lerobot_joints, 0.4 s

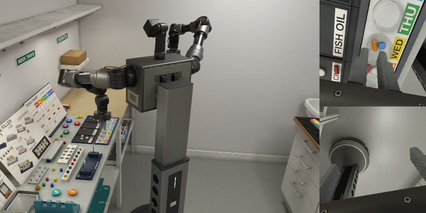R joints -34 136 29 103 -66 32 135, 484 -446 1287, 0 0 -100, 0 -100 0, 110. L joints 80 30 -119 118 -63 -23 -44, 380 216 948, 0 0 -100, -63 -78 0, 15. Torso joints 924. Base. Camera -1284 973 1932, 73 -55 -41, -58 -81 5
{"right_j1.pos": -34.5, "right_j2.pos": 135.7, "right_j3.pos": 28.9, "right_j4.pos": 103.1, "right_j5.pos": -66.1, "right_j6.pos": 31.7, "right_j7.pos": 135.1, "right_grip.pos": 100, "left_j1.pos": 80.0, "left_j2.pos": 30.1, "left_j3.pos": -118.7, "left_j4.pos": 118.4, "left_j5.pos": -63.4, "left_j6.pos": -23.3, "left_j7.pos": -43.8, "left_grip.pos": 14, "t1.pos": 923.7, "forward.pos": 0.0, "left.pos": 0.0, "turn_left.pos": 0.0}

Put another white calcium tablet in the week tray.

{"right_j1.pos": -34.5, "right_j2.pos": 135.7, "right_j3.pos": 28.9, "right_j4.pos": 103.2, "right_j5.pos": -66.1, "right_j6.pos": 31.7, "right_j7.pos": 135.1, "right_grip.pos": 100, "left_j1.pos": 80.5, "left_j2.pos": 30.5, "left_j3.pos": -118.6, "left_j4.pos": 119.1, "left_j5.pos": -63.8, "left_j6.pos": -23.1, "left_j7.pos": -43.5, "left_grip.pos": 26, "t1.pos": 923.7, "forward.pos": 0.3, "left.pos": 0.0, "turn_left.pos": 0.0}
